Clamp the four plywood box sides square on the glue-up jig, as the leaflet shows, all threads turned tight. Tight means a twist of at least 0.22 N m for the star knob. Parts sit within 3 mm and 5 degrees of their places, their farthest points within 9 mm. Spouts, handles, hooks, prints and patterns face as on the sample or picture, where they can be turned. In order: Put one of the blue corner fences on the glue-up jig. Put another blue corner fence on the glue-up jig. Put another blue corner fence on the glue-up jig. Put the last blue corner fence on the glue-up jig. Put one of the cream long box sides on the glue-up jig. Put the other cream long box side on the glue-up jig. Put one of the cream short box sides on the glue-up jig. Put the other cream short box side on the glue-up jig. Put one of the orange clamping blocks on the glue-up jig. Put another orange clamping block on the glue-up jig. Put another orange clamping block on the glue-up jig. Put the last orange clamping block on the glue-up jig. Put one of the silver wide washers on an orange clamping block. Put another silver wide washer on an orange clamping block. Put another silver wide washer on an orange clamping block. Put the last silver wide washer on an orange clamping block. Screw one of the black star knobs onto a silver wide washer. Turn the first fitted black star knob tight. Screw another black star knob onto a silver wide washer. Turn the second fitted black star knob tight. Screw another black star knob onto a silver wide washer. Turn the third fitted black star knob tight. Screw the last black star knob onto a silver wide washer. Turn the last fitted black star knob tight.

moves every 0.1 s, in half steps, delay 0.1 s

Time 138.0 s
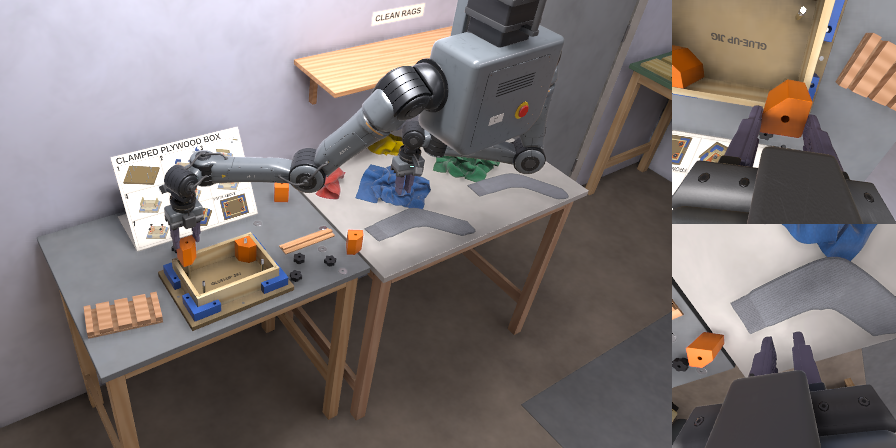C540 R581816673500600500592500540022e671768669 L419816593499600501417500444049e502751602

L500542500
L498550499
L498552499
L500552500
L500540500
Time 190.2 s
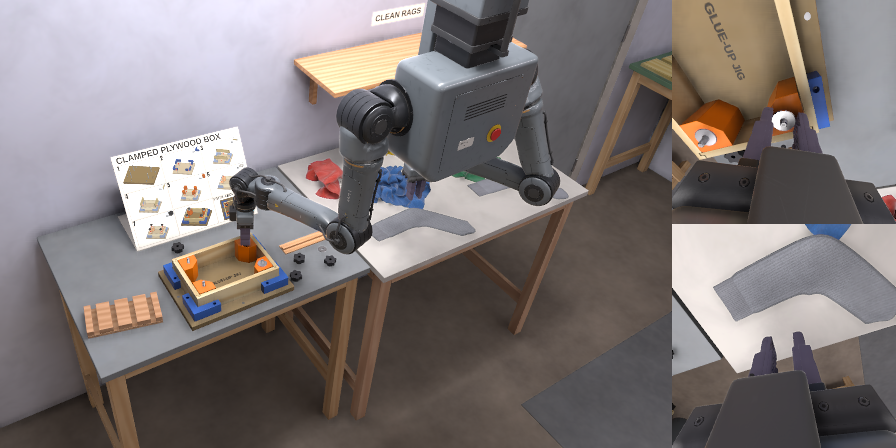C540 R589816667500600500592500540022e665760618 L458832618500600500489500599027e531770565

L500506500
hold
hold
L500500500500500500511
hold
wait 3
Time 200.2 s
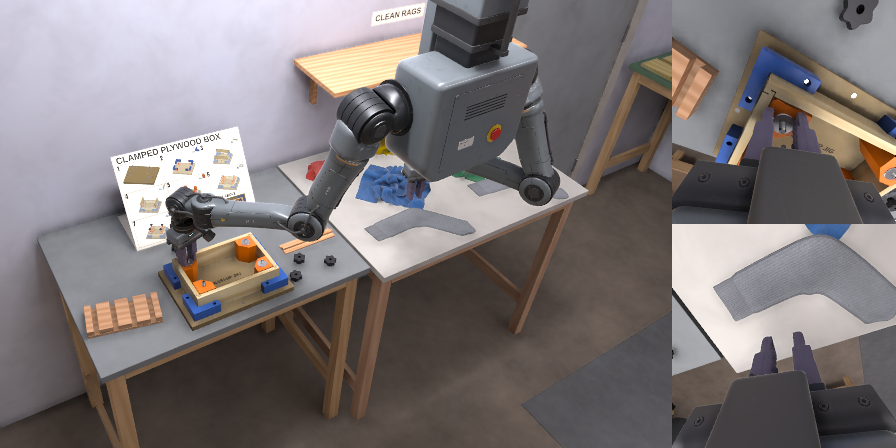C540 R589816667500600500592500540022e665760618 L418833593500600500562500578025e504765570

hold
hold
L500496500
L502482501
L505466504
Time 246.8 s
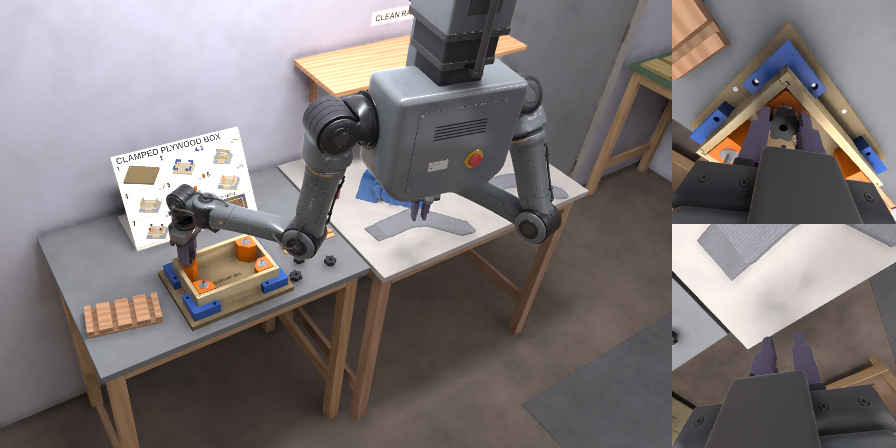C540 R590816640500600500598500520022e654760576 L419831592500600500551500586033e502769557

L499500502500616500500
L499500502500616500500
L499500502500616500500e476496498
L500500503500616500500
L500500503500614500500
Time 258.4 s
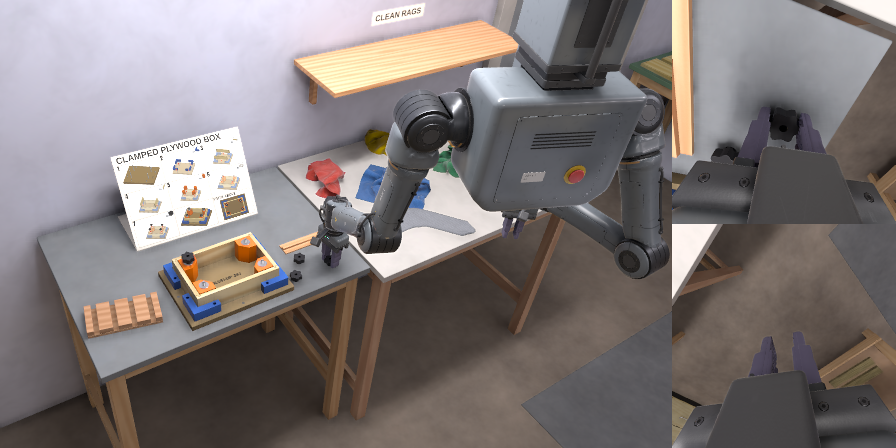C540 R653800608500600500600500499022e702744532 L524850622500600500565500424033e547753545

L493434499500486500500
L487416497500474500500
L473426499500450500500
L460450499498428499500
L450472498498410499500
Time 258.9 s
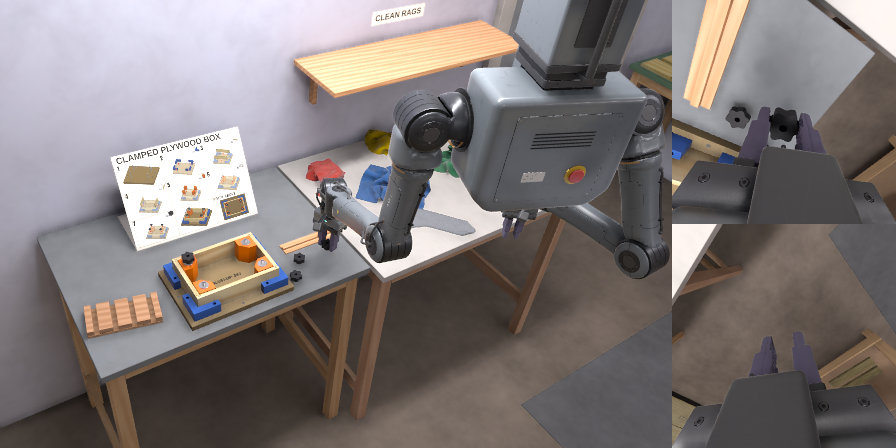C540 R653800608500600500600500499022e702744532 L518833621500600500589500454033e554754542

L444484499500396500500
L440490498499392502500
L441490496499394502500
L440488498500392500500
L443490498500392500500
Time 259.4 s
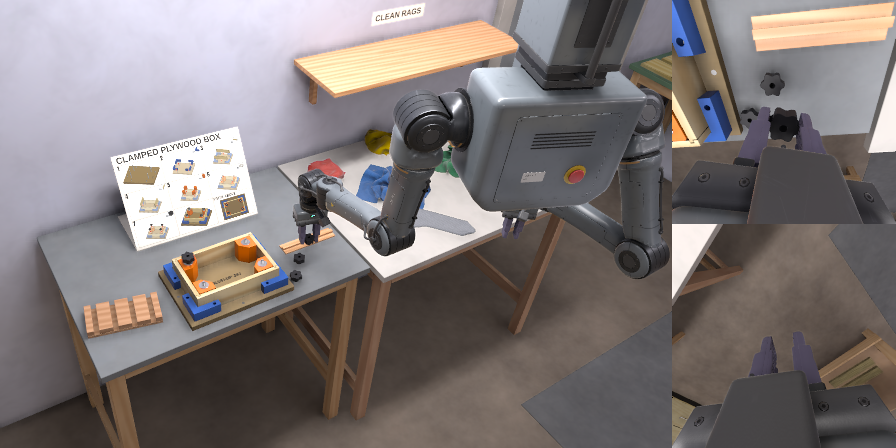C540 R653800608500600500600500499022e702744532 L504829621500600500591500541033e555754548

L442488499499394502500e488492547
L441488496499394502500
L441488496500392500500
L440490495500392500500
L440490498499394502500
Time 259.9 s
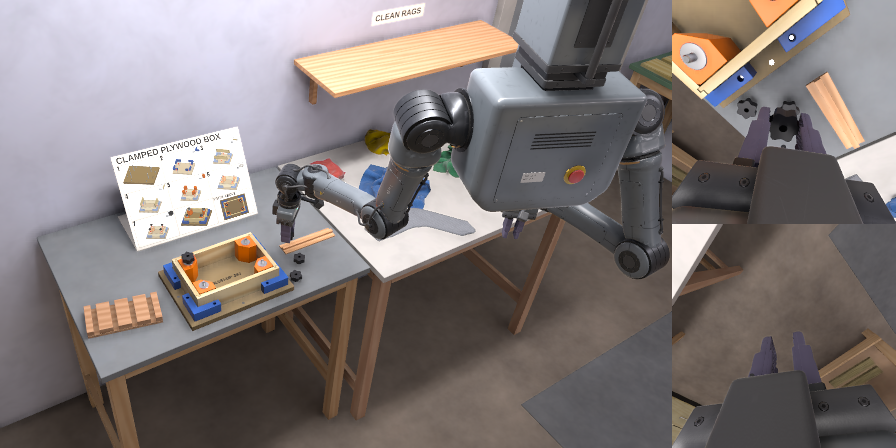C540 R653800608500600500600500499022e702744532 L488826620500600501510499599033e551751561

L442488499499394502500
L443488498500394500500
L441488496500394500500
L441488496500392500500
L444488499500396500500
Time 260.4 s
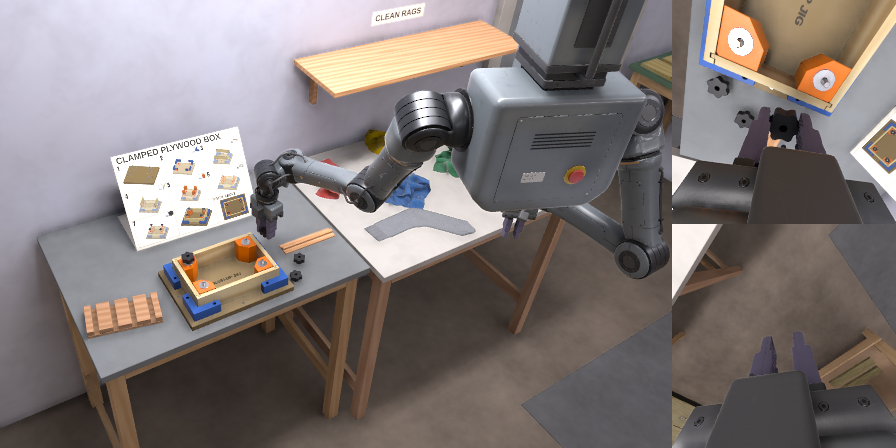C540 R653800608500600500600500499022e702744532 L470823619500600501414500552033e539741580

L448490497500406500500
L456492498500418500500
L466494498498434499500
L474498500499450502500
L483508499499470502500
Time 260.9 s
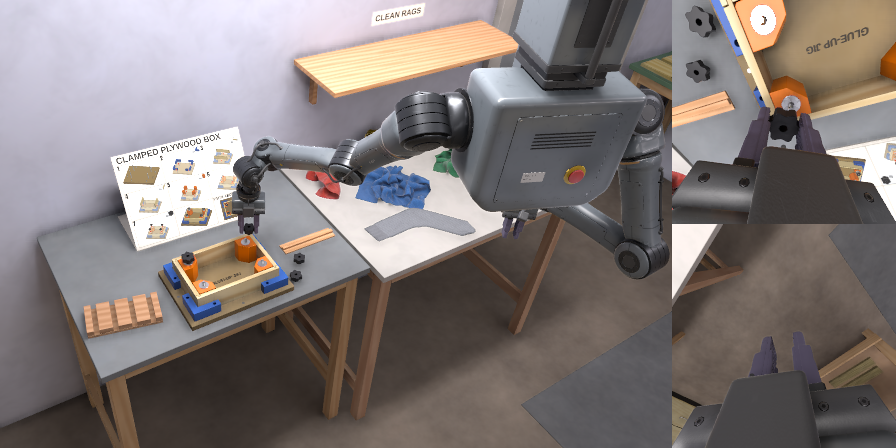C540 R653800608500600500600500499022e702744532 L460821618500600500401500486033e529732588

L493518499500488500500
L497512500
hold
L500502500500500500500
hold
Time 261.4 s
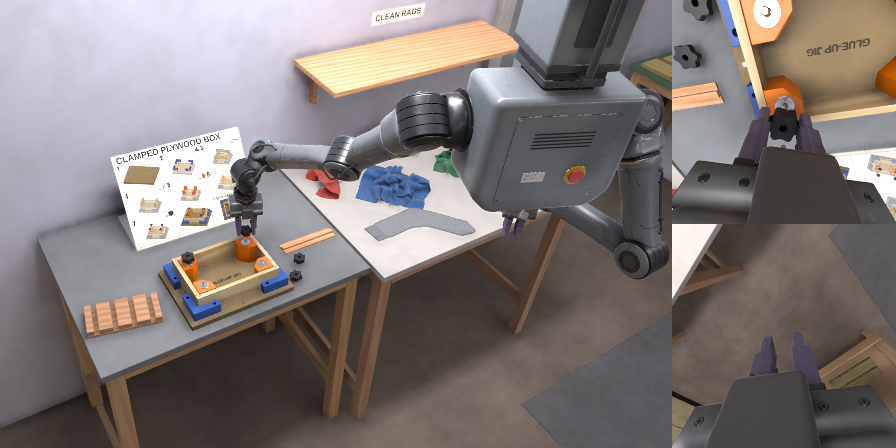C540 R653800608500600500600500499022e702744532 L458824618500600500403500477033e525730588

hold
hold
hold
L500508500
L500516500500496500500
L500514500500470500500
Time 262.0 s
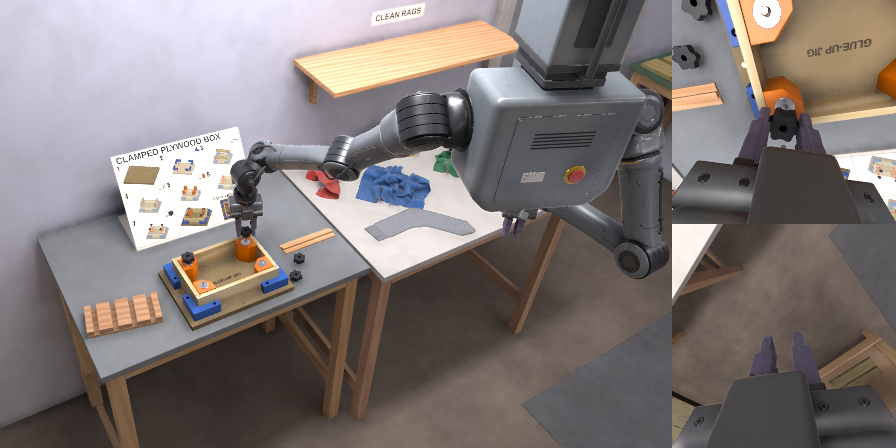C540 R653800608500600500600500499022e702744532 L458826618500600500403500475033e524729588

L500508500500444500500
L499506502500424500500
L500506500500414500500
L500506500500416500500
L502508501500424500500
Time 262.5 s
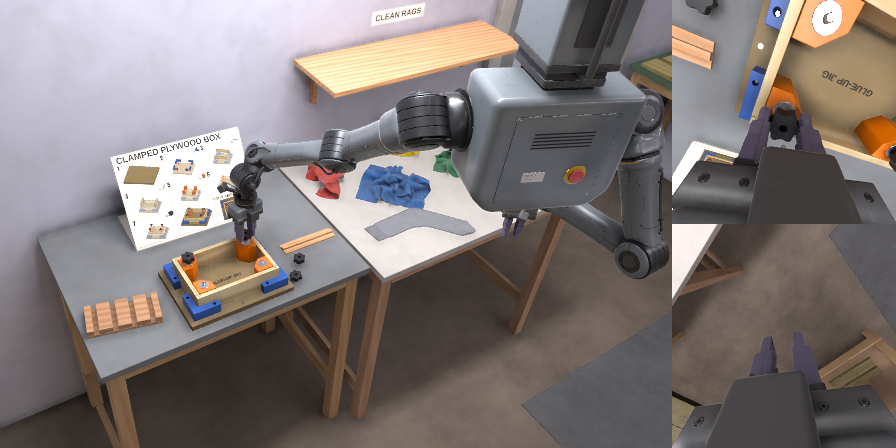C540 R653800608500600500600500499022e702744532 L458828618500600500441500419033e520724590

L500508500500440500500
L500508500500458500500
L500506500500478500500
hold
hold
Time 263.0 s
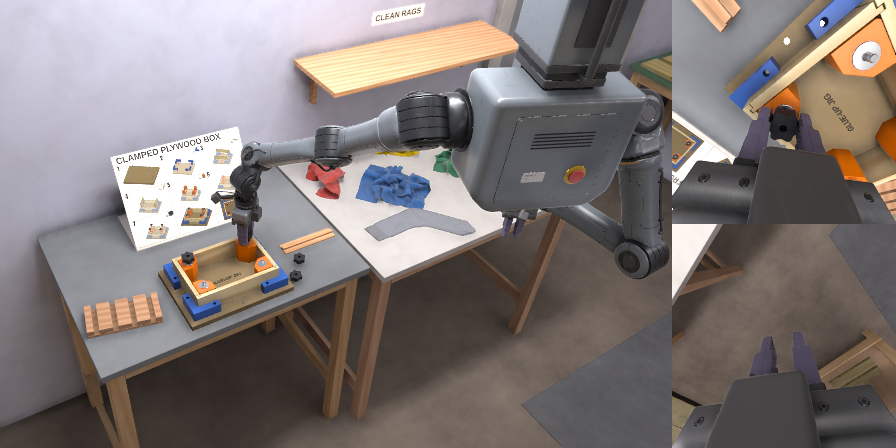C540 R653800608500600500600500499022e702744532 L458829618500600500472500404033e517722590

L500502500500550500500
L500502500500600500500e520524491
L500502500500618500500
L500502500500620500500
L500502500500620500500
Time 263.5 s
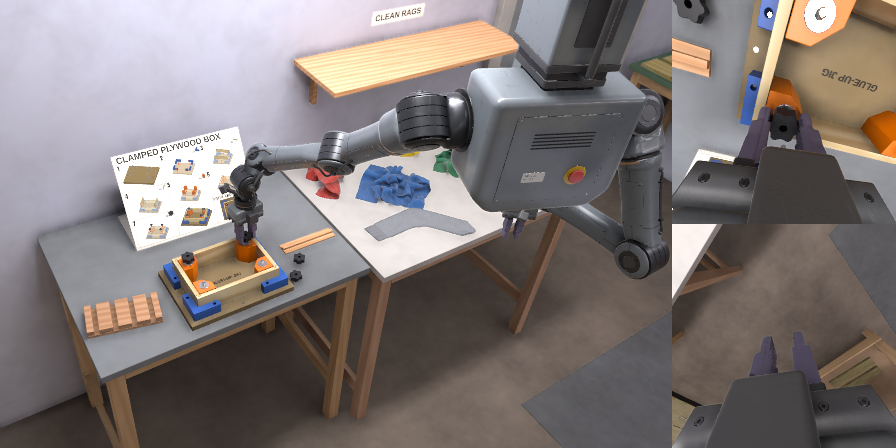C540 R653800608500600500600500499022e702744532 L458829618500600500417500444033e520726589

L500502500500620500500
L499502502500622500500
L499502502500622500500
L499502502502622501500
L500502500502620501500e515534456
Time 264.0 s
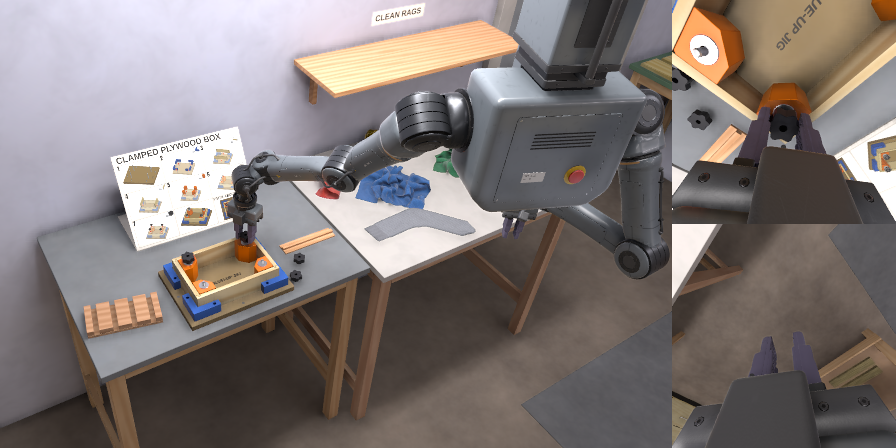C540 R653800608500600500600500499022e702744532 L458830618500600500414500550033e525734583

L500502500500620500500
L502502501500622500500
L502502501500622500500
L502502501500620500500
L502502501500620500500
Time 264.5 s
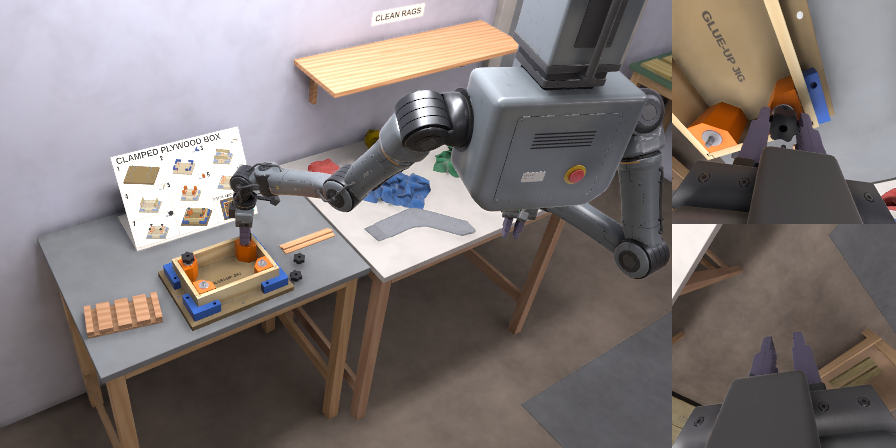C540 R653800608500600500600500499022e702744532 L458830618500600500508500600033e526740572

L502502501500622500500
L502502501500622500500
L502502501500620500500
L502502501500622500500
L500502500500622500500
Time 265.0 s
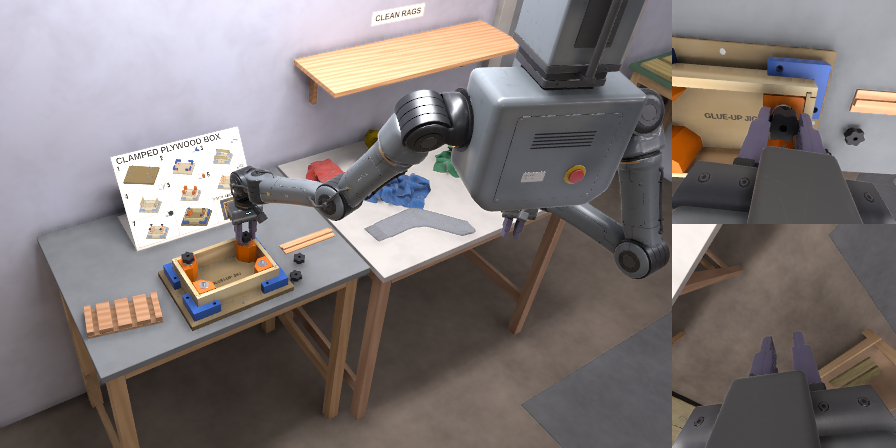C540 R653800608500600500600500499022e702744532 L458830618500600500593500536033e522741564

L500502500500620500500
L500502500500620500500
L500502500500620500500
L500502500500622500500
L500502500500622500500
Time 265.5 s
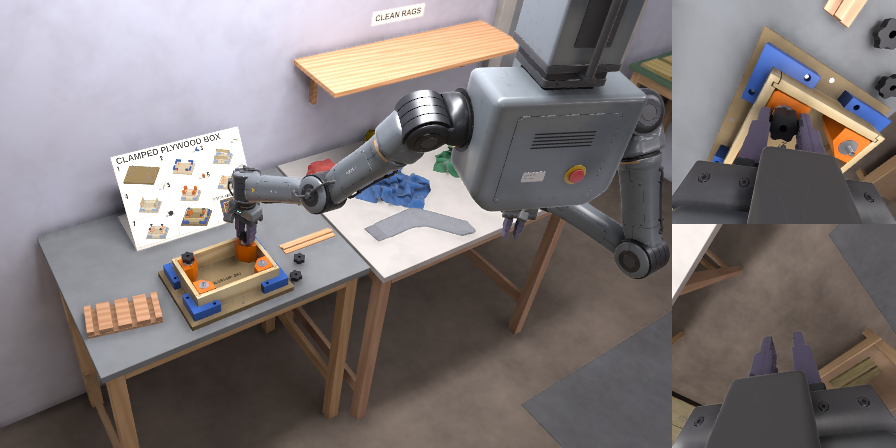C540 R653800608500600500600500499022e702744532 L458830618500600500573500432033e512736561

L500502500500620500500
L500502500500620500500e477478507
L500502500500612500514
L500502500500570500500
L500502500500528500500
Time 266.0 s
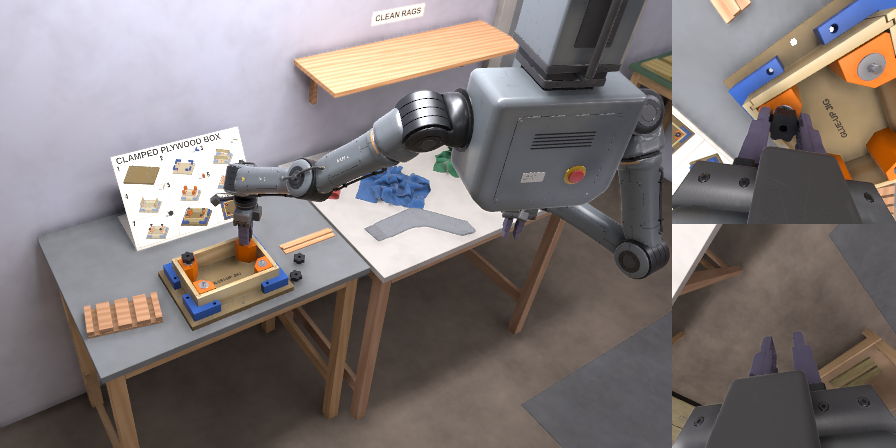C540 R653800608500600500600500499022e702744532 L458830618500600500475500403033e503729563

hold
hold
hold
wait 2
L500500500500450500500
L500500500500400500500
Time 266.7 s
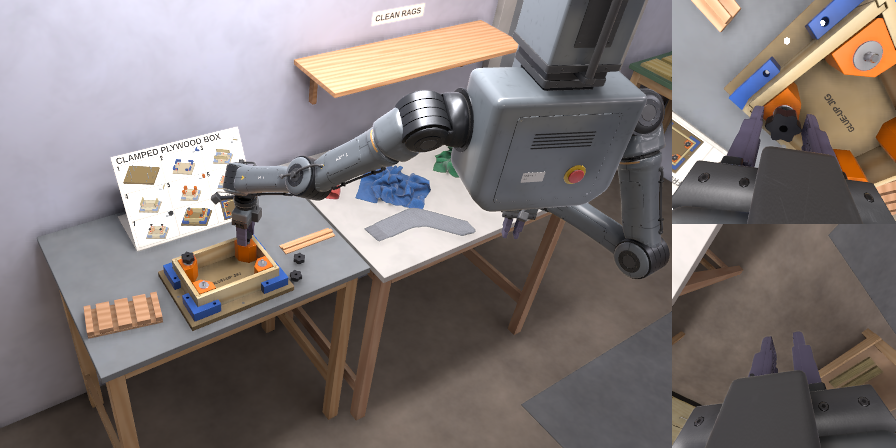C540 R653800608500600500600500499022e702744532 L458830618500600500487500401047e504729563

L502500501500384500500
L500500500500382500500
L500498500500382500500e539532490
L500500500500384500500
L502500501500384500500
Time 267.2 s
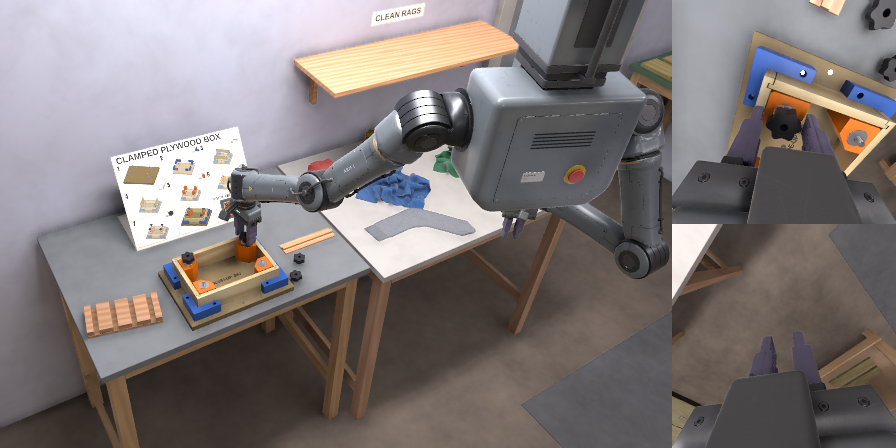C540 R653800608500600500600500499022e702744532 L458829618500600500577500436047e510735561

L500500500499384502500
L498500499499384502500
L500500500500382500500
L499500502500384500500
L499500502500384500500
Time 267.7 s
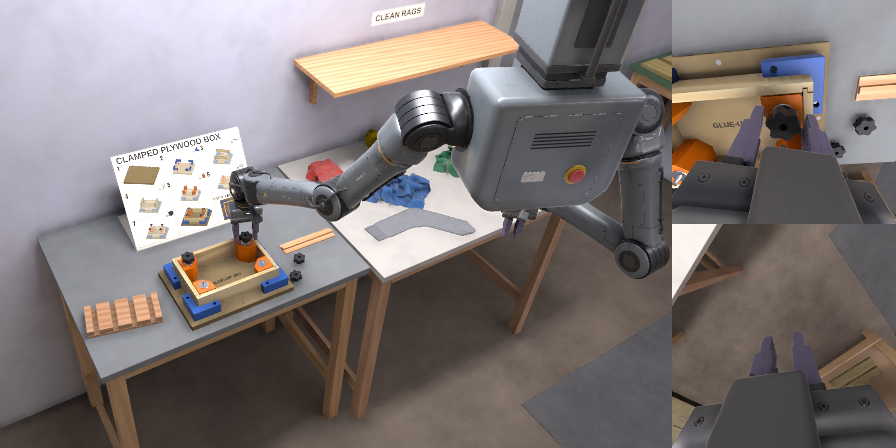C540 R653800608500600500600500499022e702744532 L458830618500600500586500551047e522742564

L500500500500384500500
L500500500499384502500
L500500500499382502500
L500500500500384500500
L500500497500384500500
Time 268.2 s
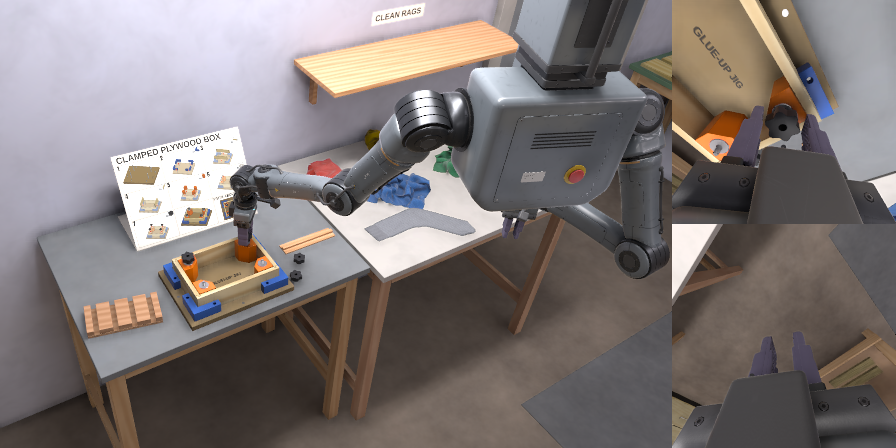C540 R653800608500600500600500499022e702744532 L458830618500600501491499600047e527741571

L498500499499384502500
L500500500498384499500
L500500500498384499500
L498498499500384500500
L500498500499384502500
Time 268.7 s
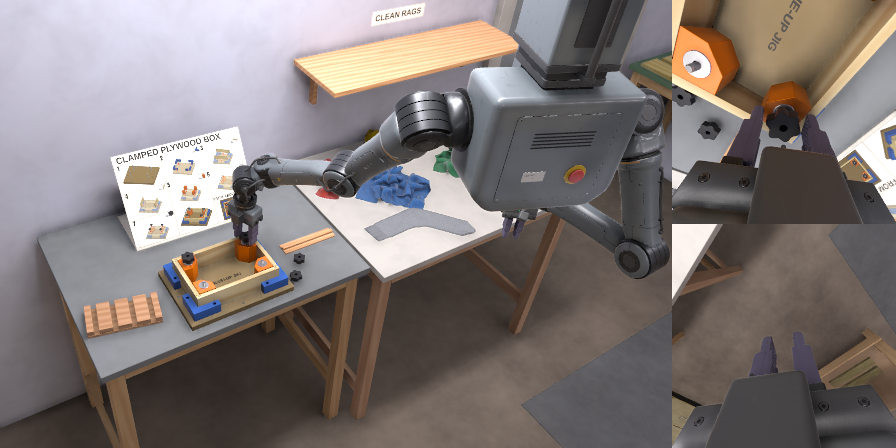C540 R653800608500600500600500499022e702744532 L458830618500600501411500545047e526736580

L502500501498384499500
L499500502500384500500
L498500499500382500500
L503500500500382500500
L502498501500384500500
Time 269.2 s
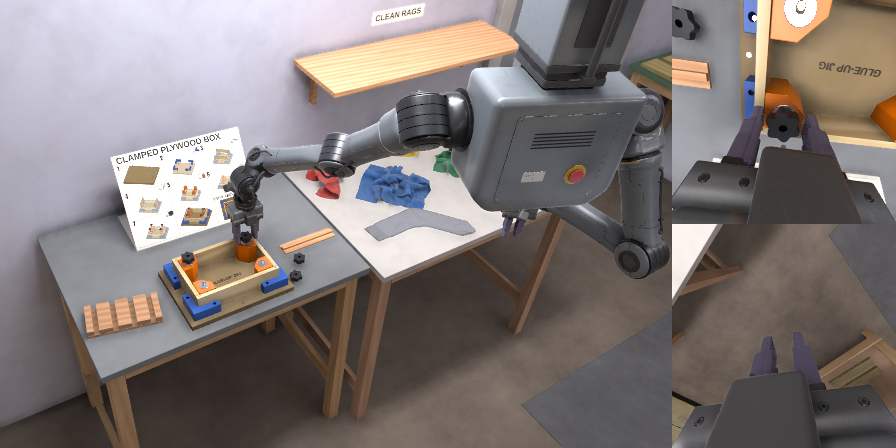C540 R653800608500600500600500499022e702744532 L458830618500600501421500439047e521727588

L500500500498392499460
L498500499498434499460
L499498502500478500460
L502500501
L500500500500500500460
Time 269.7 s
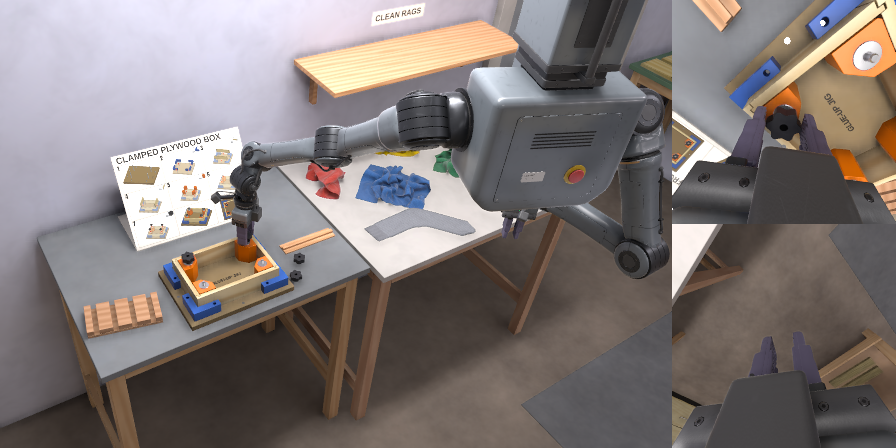C540 R653800608500600500600500499022e702744532 L458830618500600500472500404033e517722590

L500500500500500500490
L500500500500500500490
L500500500500500500490
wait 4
L500500500500550500500
L500500500500600500500e522524492
L500500500500616500500
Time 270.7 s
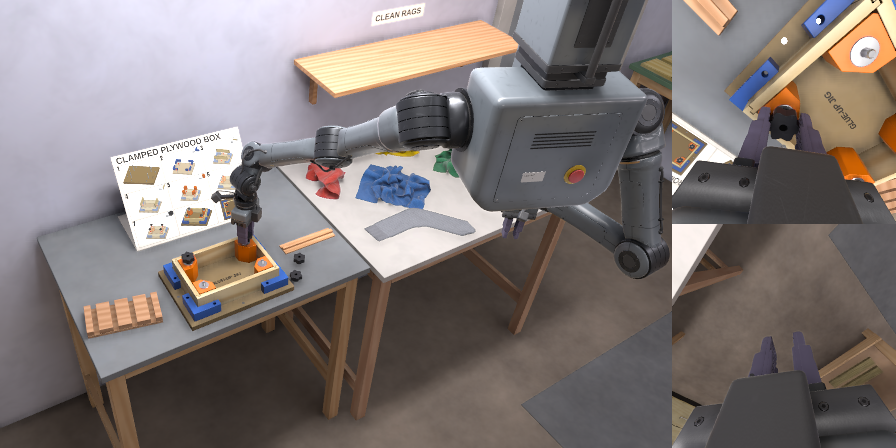C540 R653800608500600500600500499022e702744532 L458830618500600500448500414033e519725589

L500500500500618500500
L500500500500618500500
L500500500500618500500
L500500500500618500500
L500500500500618500500
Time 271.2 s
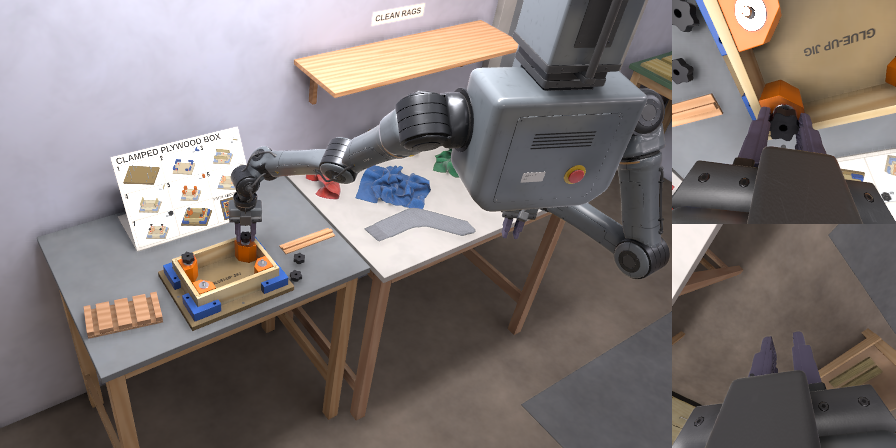C540 R653800608500600500600500499022e702744532 L458830618500600500400500510033e524732584

L500500500500616500500
L500500500500616500500
L500500500500616500500e509530454
L500500500500618500500
L500500500500618500500
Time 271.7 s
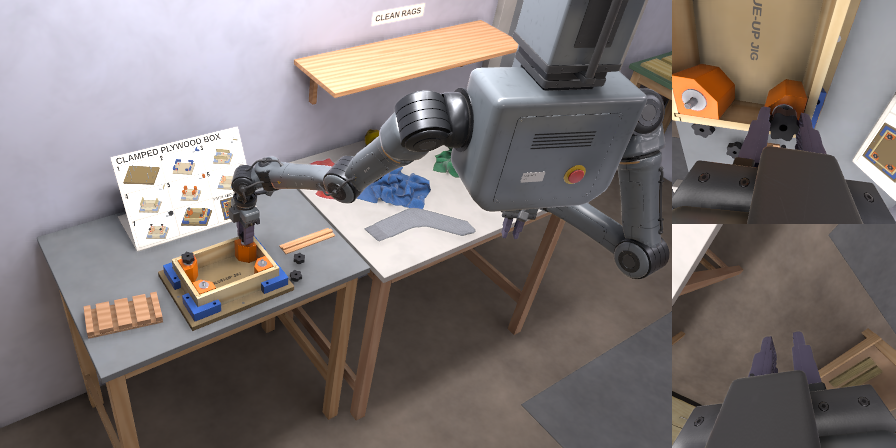C540 R653800608500600500600500499022e702744532 L458830618500600500455500589033e527739576

L500500500500618500500
L500500500500618500500
L500500500500616500500
L500500500500616500500
L500500500500616500500
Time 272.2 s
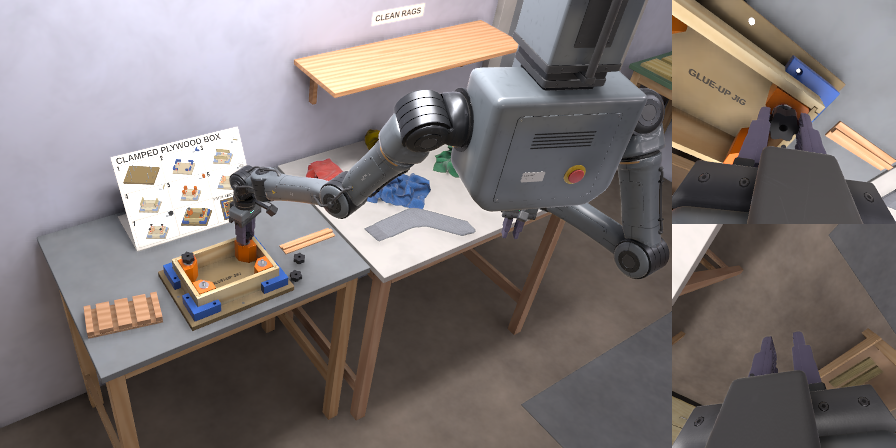C540 R653800608500600500600500499022e702744532 L458830618500600500569500572033e523742565

L500500500500618500500
L500500500500618500500
L500500500500616500500
L500500500500616500500
L500500500500618500500
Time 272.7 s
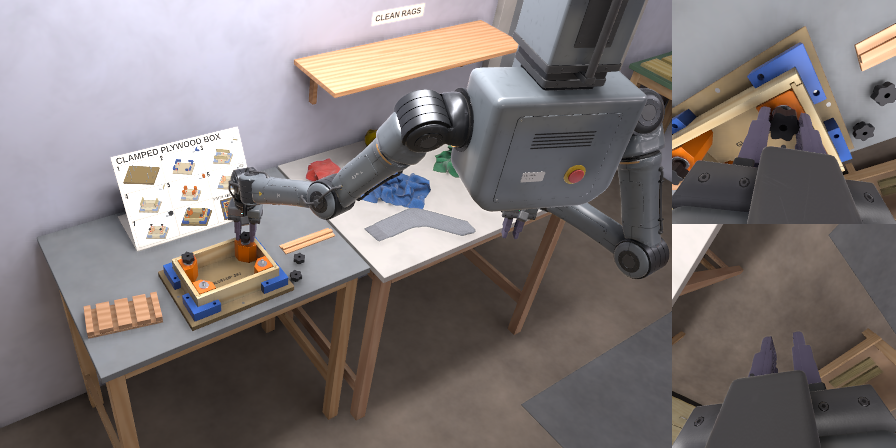C540 R653800608500600500600500499022e702744532 L458830618500600500595500469033e514738561

L500500500500618500500
L500500500500616500500e469476503
L500500500500616500500
L500500500500616500500
L500500500500608500514
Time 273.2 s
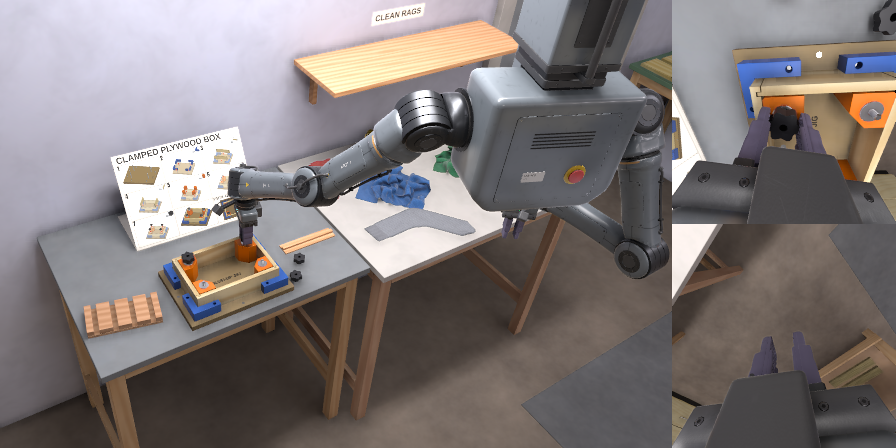C540 R653800608500600500600500499022e702744532 L458830618500600500513500401033e505730562

L500500500500568500500
hold
hold
hold
hold
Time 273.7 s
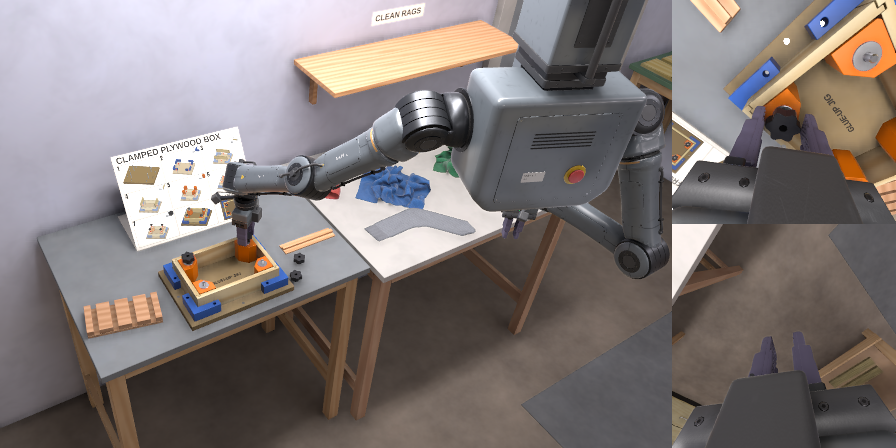C540 R653800608500600500600500499022e702744532 L458830618500600500472500404047e503728563

L500500500500500500500
L500500500
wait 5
L499500502
hold
hold
hold
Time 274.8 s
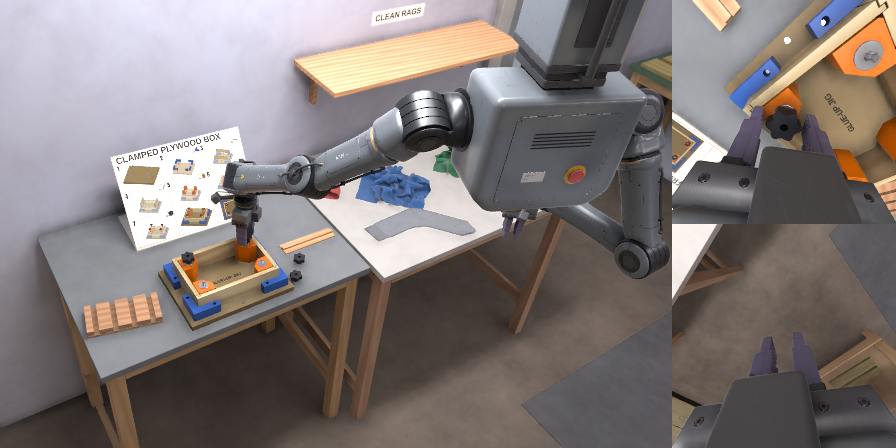C540 R653800608500600500600500499022e702744532 L458830618500600500472500404047e503728564

L500500500500450500500
L500500500500400500500
L501500498500384500500e530530485
L500500500500384500500
L500502500500384500500
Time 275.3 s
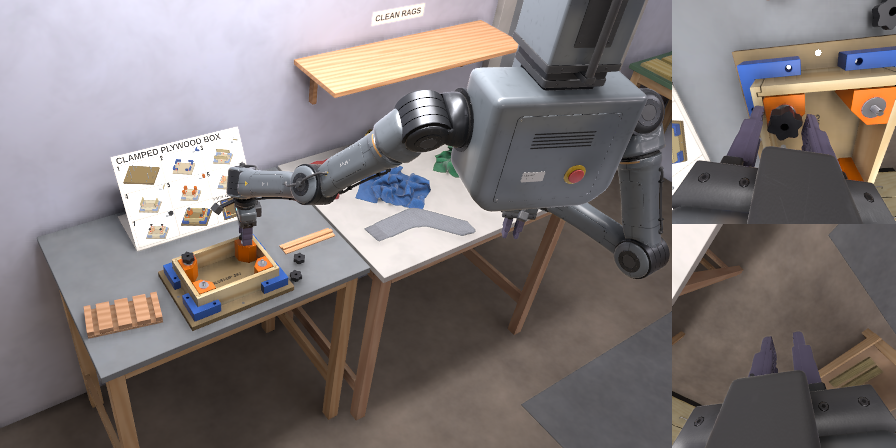C540 R653800608500600500600500499022e702744532 L458830618500600500551500414047e508734562

L499500502500382500500
L500500500500382500500
L501500498499384502500
L500500500499384502500
L499500502500384500500
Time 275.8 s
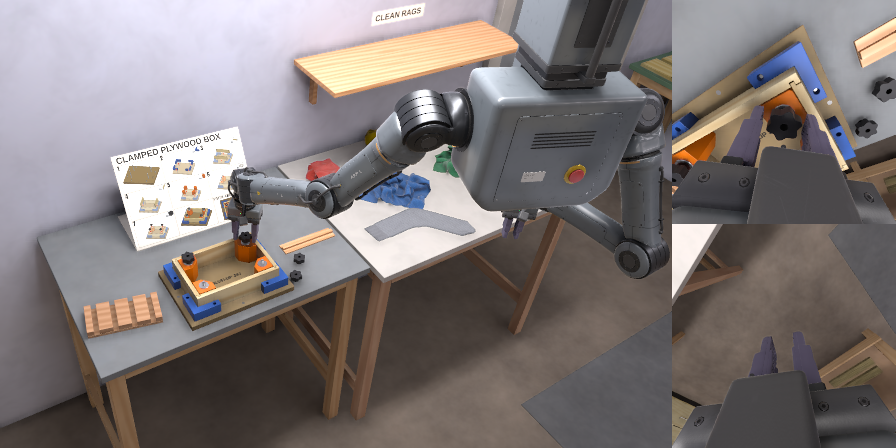C540 R653800608500600500600500499022e702744532 L458830618500600500600500509047e518740562

L499500502500384500500
L500500500500384500500
L500500500500384500500
L500500500499384502500
L500500500499384502500
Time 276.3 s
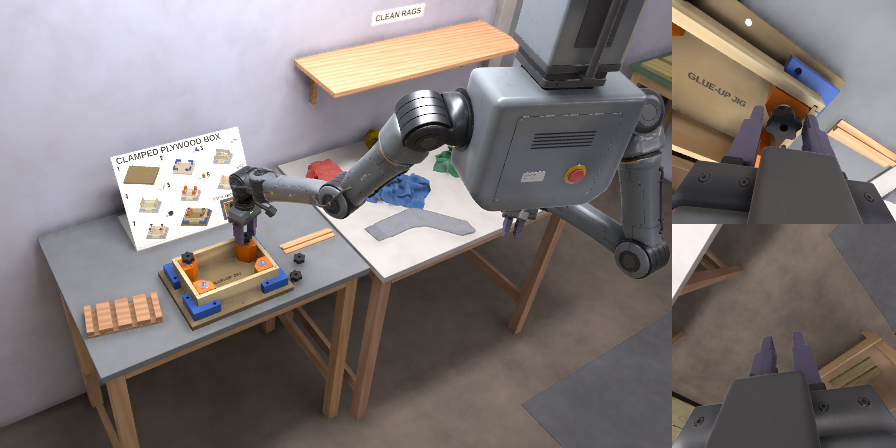C540 R653800608500600500600500499022e702744532 L458830618501600501545499589047e524742566

L500500500500384500500
L498500499500384500500
L498500499499382502500
L500500500497382500500
L500500500498384499500
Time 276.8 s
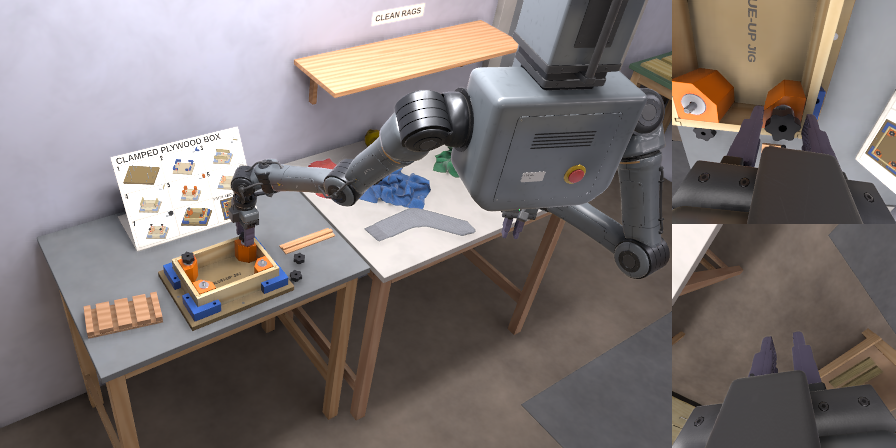C540 R653800608500600500600500499022e702744532 L458830618500600500431500572047e526737578

L498498499500384500500
L501500498500384500500
L502500501500384500500
L499498502500384500500
L500498500498384499500
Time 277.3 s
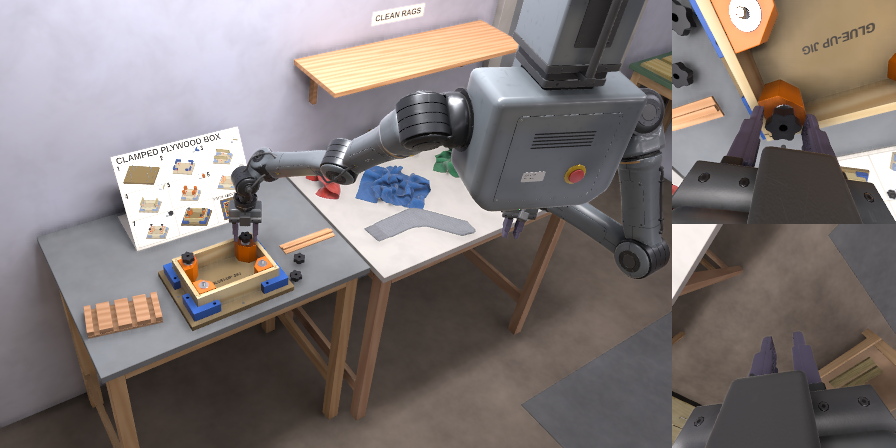C540 R653800608500600500600500499022e702744532 L458830618500600501402500480047e523730586

L500500500498384499500
L500500500500384500500
L500500500500390500460
L502500501500432500460
L500498500500478500460
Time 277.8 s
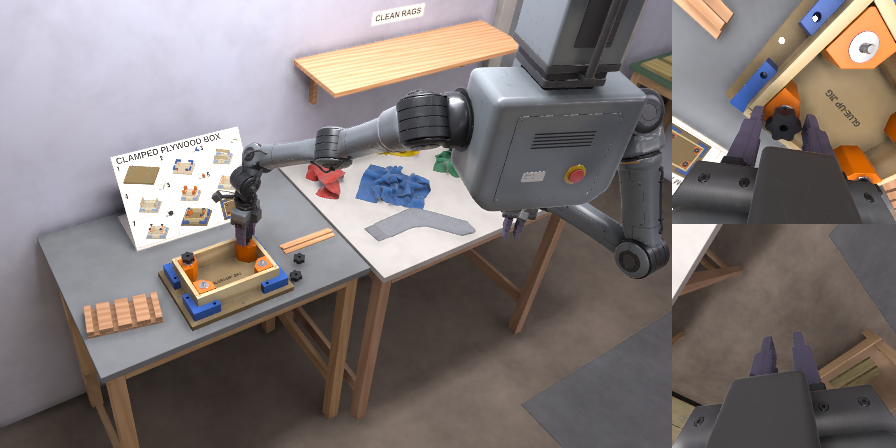C540 R653800608500600500600500499022e702744532 L458830618500600501471501404047e517723590

hold
L500500500500500500460
L499500502500500500467
hold
hold
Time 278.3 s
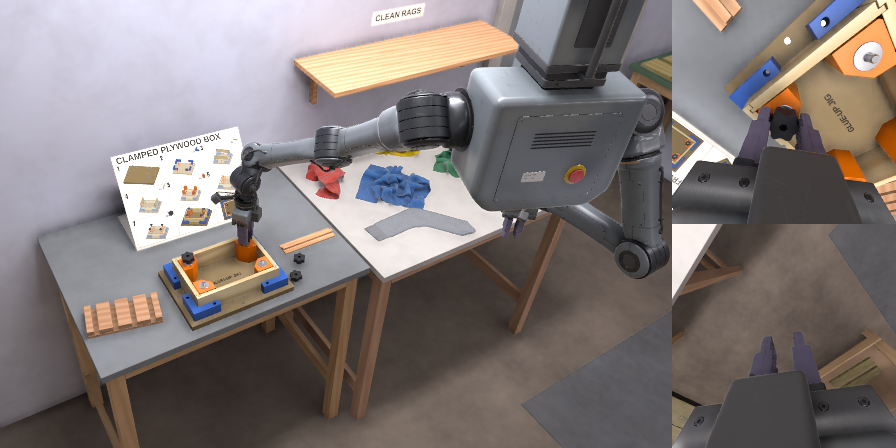C540 R653800608500600500600500499022e702744532 L458830618500600500472500404033e517722590

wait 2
L497500500500550500500
L497500500499600502500e518522494
L497500500499618502500
L497500500499620502500
L497500500499620502500
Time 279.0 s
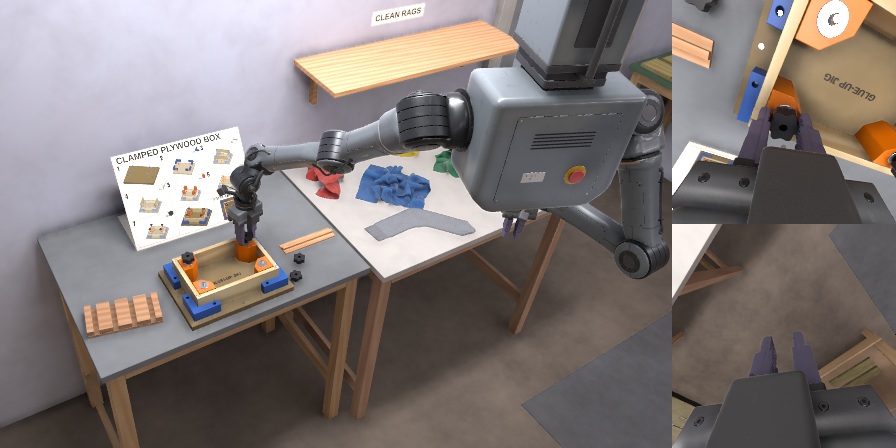C540 R653800608500600500600500499022e702744532 L458830618500600500417500445033e521727588

L497500500499618502500
L497500500499618502500
L499500502500618503500e522536466
L499500502500618503500
L499500502502618501500
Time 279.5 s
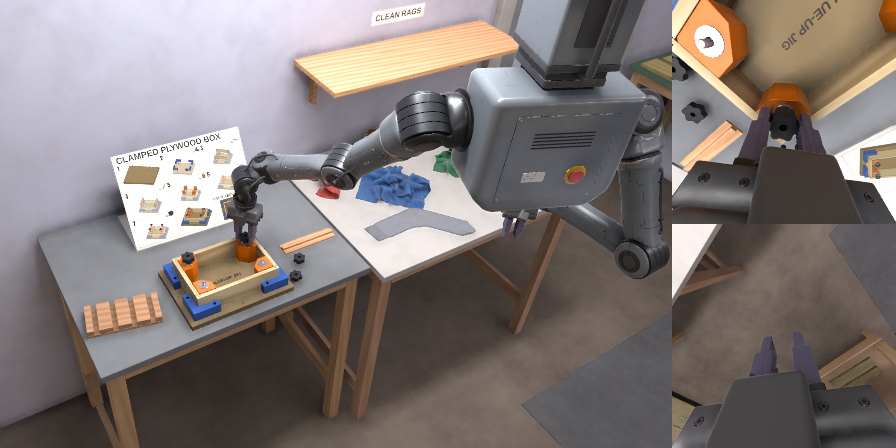C540 R653800608500600500600500499022e702744532 L458830618500600500414500552033e525735580

L499500502502618501500
L499500502502616501500
L499500502502616501500
L499500502502616501500
L499500502502618501500
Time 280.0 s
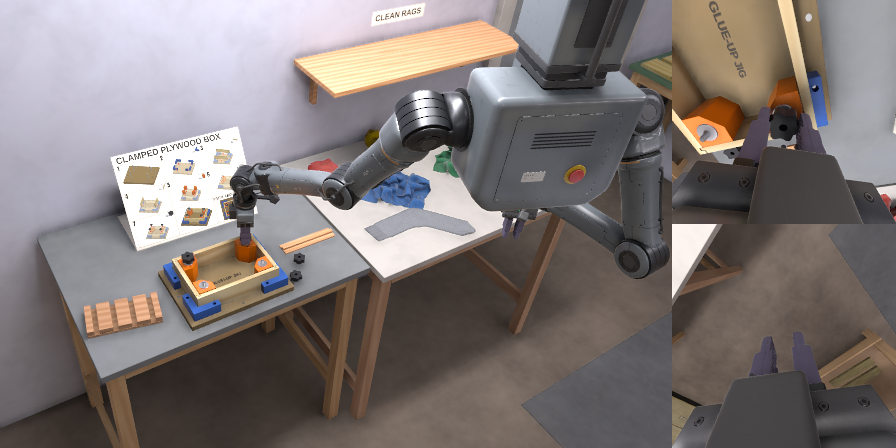C540 R653800608500600500600500499022e702744532 L458830618500600500509500600033e526741570

L499500502502618501500
L500500500500618500500
L500500500500616500500
L500500500500616500500
L500500500500618500500
